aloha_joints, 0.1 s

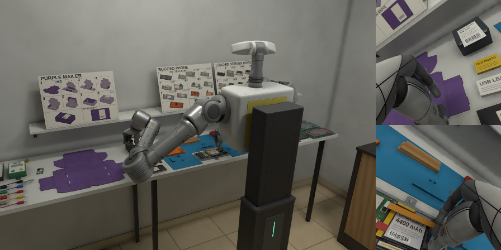R joints 76 42 -121 129 17 -81 136, 491 -107 37, 1 -1 -100, 99 -13 1, 0, tips 18 41 123, 19 63 124, 7 48 70, -11 46 62. L joints -12 60 2 137 33 -80 50, 457 463 153, 0 0 -100, -97 -25 0, 5, tips 17 -35 122, 19 -66 124, 6 -47 80, -11 -44 72. Torso joints 820. Base. Camera -1086 927 896, 83 -43 -35, -45 -89 2
[-0.205, 1.041, 0.028, 2.390, 0.583, -1.393, 0.868, 0.05, 0.017, -0.035, 0.122, 0.019, -0.066, 0.124, 0.006, -0.047, 0.080, -0.011, -0.044, 0.072, 1.328, 0.736, -2.107, 2.259, 0.295, -1.420, 2.375, 0.00, 0.018, 0.041, 0.123, 0.019, 0.063, 0.124, 0.007, 0.048, 0.070, -0.011, 0.046, 0.062, 0.820, 0.000, 0.000, 0.000]

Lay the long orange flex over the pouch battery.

[-0.205, 1.041, 0.028, 2.389, 0.582, -1.392, 0.868, 0.05, 0.017, -0.035, 0.122, 0.019, -0.066, 0.124, 0.006, -0.047, 0.080, -0.011, -0.044, 0.072, 1.312, 0.727, -2.108, 2.241, 0.282, -1.416, 2.376, 0.00, 0.018, 0.046, 0.121, 0.019, 0.059, 0.122, 0.007, 0.048, 0.070, -0.011, 0.045, 0.062, 0.820, 0.000, 0.000, 0.000]
